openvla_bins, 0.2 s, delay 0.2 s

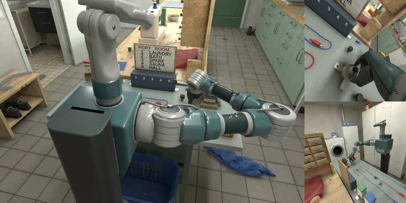R 194 10 1060, 0 81 58, 20 -57 80, 18, tips 15 23 124, 15 68 125, 7 44 64, -10 43 56, -22 41 51. Base. Camera 1558, 0 -82 -58

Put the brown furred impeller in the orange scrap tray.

130 114 119 128 134 132 40 129 135 128 129 120 127 127 128 132 128 128 130 128 128 130 128 128 128
